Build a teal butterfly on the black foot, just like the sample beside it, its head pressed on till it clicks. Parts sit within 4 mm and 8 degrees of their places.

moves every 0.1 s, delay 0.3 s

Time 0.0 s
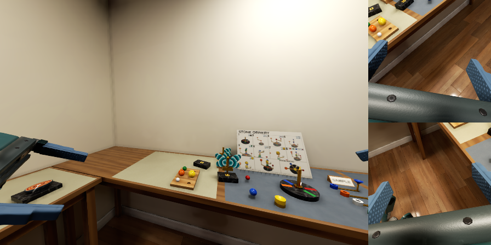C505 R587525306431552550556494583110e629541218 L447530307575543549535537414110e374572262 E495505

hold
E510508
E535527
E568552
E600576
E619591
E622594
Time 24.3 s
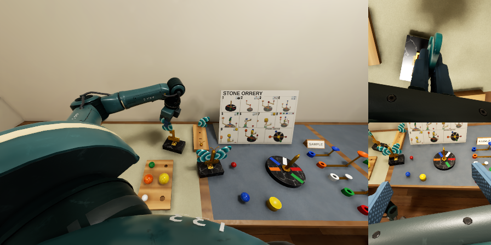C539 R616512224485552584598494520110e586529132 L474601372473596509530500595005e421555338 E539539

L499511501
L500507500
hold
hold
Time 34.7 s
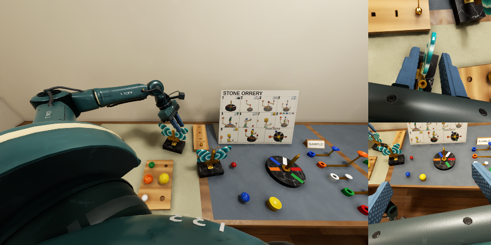C539 R616512224485552584598494520110e586529132 L494595363548587486471500404033e406546329 E539539

L526507500503493512500
L531523500503492515500
L533533500503492516500
L534536500503491516500
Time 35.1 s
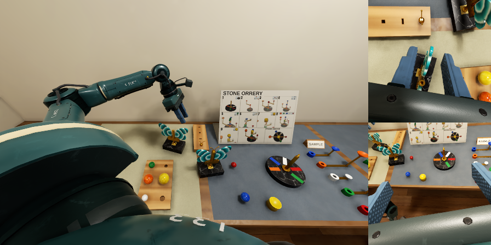C539 R616512224485552584598494520110e586529132 L500585364540591490476500403034e411547333 E539539

L534537500503491516500
L531537500502491515500
L527537499502492514500
L517531499501495509500
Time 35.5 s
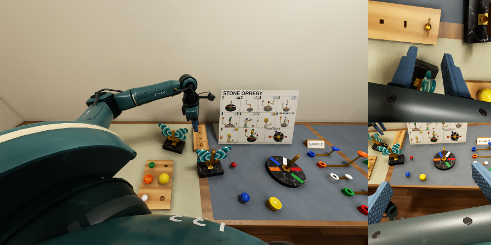C539 R616512224486552584598494520110e586529132 L514599364518598497489499401034e431554342 E539539

L507522500500497504500
L500512500500499502500
hold
hold
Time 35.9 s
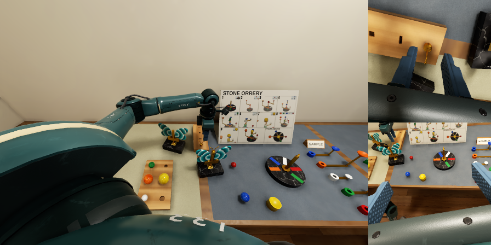C539 R616512224485552584598494520110e585529132 L524614364500600500498500400034e450560345 E539539

L500500500
L500501500
L499508500
L497515500
L495523501500499500500
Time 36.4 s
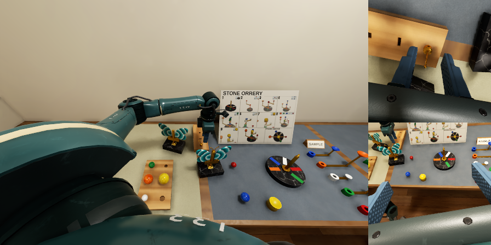C539 R616512224485552584598494520110e585529132 L524616364499600500499500400034e452561345 E539539

L493527501500499499492
L494522500
L496515500
L498507500
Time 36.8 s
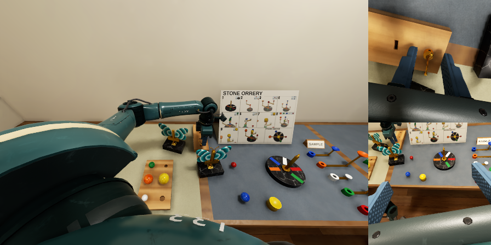C539 R616512224485552584598494520110e585529132 L522624364499600500499500400033e451564344 E539539

hold
L500500500
L500500500500500500474
hold
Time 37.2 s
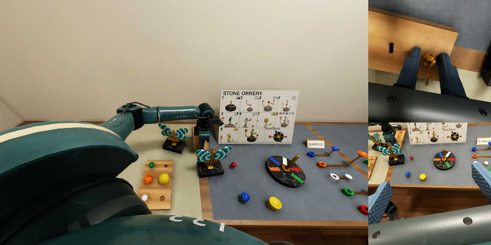C539 R616512224485552584598494520110e585529132 L520629364500600500499500400026e449566343 E539539

hold
hold
hold
hold
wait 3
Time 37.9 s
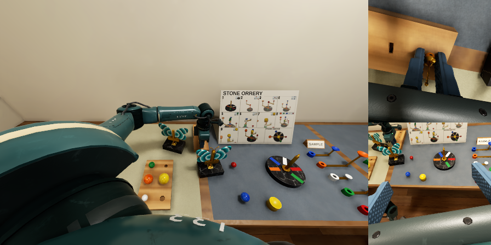C539 R616512224485552584598494520110e585529132 L520629364500600500499500400015e449566343 E539539

hold
L500490500
L500478500
L500463501
L499453501
L492449501500502501500
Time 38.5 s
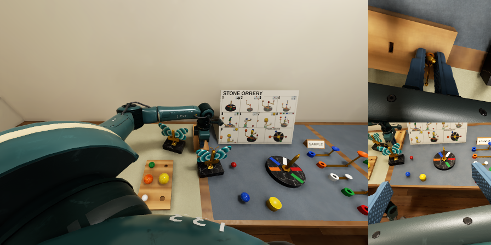C539 R616512224485552584598494520110e585529132 L521627364500600500499500400014e449566343 E539539

L483450501500504501500
L473455502500506502500
L465460503500508502500
L459466503500510502500
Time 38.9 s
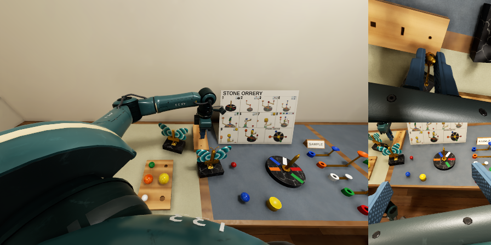C539 R616512224485552584598494520110e585529132 L519609364500600500498500400014e447559345 E539539

L455471504500511502500
L453480504500510503500
L456490504500510502500
L465509503500508502500
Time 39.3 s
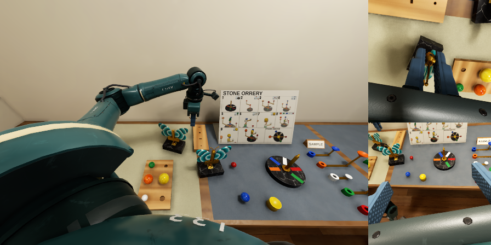C539 R616512224485552584598494520110e585529132 L505591365498600500487500401014e436551344 E539539

L476524502500505501500
L488527501500503501500
L496523500
L500513500
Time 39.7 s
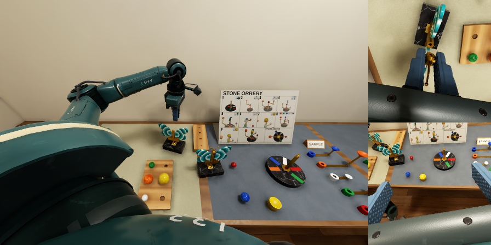C539 R616512224485552584598494520110e586529132 L487587367495600501473500404014e421547339 E539539

hold
L500500500
hold
L500501500
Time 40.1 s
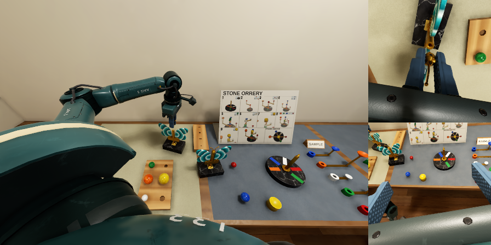C539 R616512224485552584598494520110e585529132 L483596367494600501470499405014e418548337 E539539

L500506499
L500511499
L500513499500501499500
L500512500
L500510500
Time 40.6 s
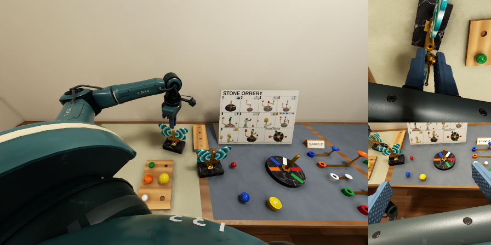C539 R616512224485552584598494520110e585529132 L483598366494600501470500405014e418548337 E539539

L500510500
L499513500
L499514500
L499514500
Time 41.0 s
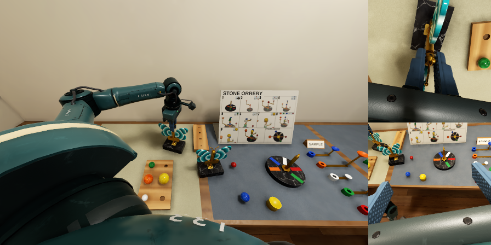C539 R616512224485552584598494520110e585529133 L483602367495600502469500405014e417549337 E539539

L498513500498500501500
L498511500
hold
hold
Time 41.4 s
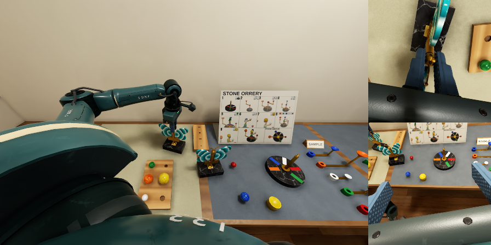C539 R616512224485551584598494520110e585529133 L484604367496600502469501405014e417550337 E539539

L499507500
L499504500
L499501500
L499499500
L499498500
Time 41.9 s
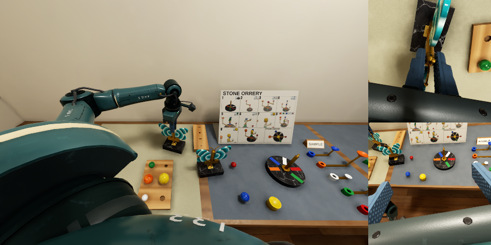C539 R616512224485552584598494520110e585529133 L484604367495600501469500405014e417550337 E539539

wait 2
L500499500
L500500500500500500514
hold
L499500500
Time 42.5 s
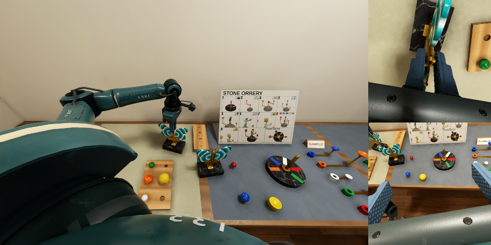C539 R616512224485552584598494520110e586528132 L483603366495600501469499405014e417550336 E539539

hold
L500499500500500501504
L500491500
L500480500500500500506
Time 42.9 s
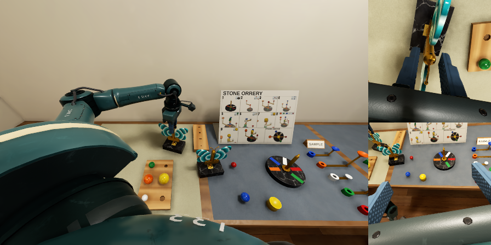C539 R616512224485552584598494520110e586529132 L483603366495600501469499405028e417550336 E539539

L500469498500500498500
L500464495499500496504
L499467487497500492500
L498473480495500487503
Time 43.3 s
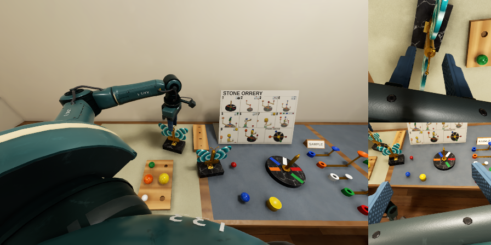C539 R616512224485552584598494520110e585529132 L483597366495600501469499405038e417549337 E539539

L497480476494500484500
L497485474494500482500
L497487473494500482500
L497487474494499482505
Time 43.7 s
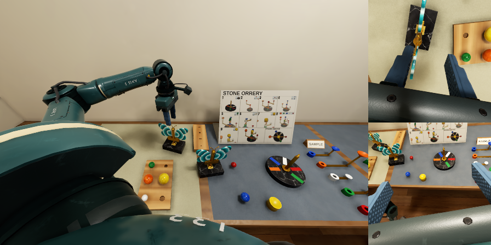C539 R616512224485552584598494520110e585529132 L483584360510599496469499405045e412545333 E539539

L497488475494500483500
L497489476494500484500
L498491482495500487500e483493475
L498494488497500491500e490498483
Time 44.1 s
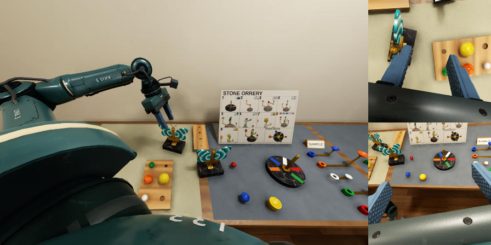C539 R616512224485552584598494520110e585529132 L482578349536592488470500405050e398537321 E539539

L499497494498500496500e494499491
L499500498499500499500e500497498
Le500500500
hold
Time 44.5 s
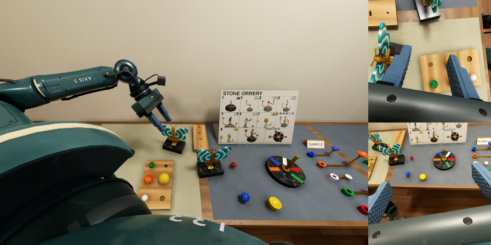C539 R616512224485552584598494520110e586529132 L481575342552584484470500405050e391533309 E539539

hold
hold
hold
hold
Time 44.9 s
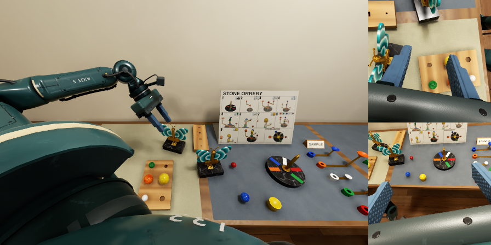C539 R616512224485552584598494520110e585529132 L481575341552584483470500405050e390533309 E539539

hold
hold
hold
hold
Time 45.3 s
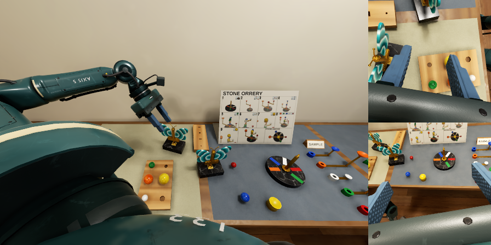C539 R616512224485552584598494520110e585529132 L481575341552584483470500405050e390533309 E539539

hold
hold
hold
hold
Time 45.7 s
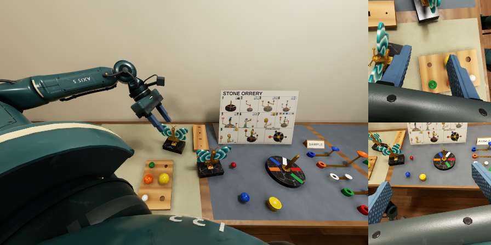C539 R616512224485552584598494520110e585529132 L481575341552584483470500405050e390533309 E539539

done
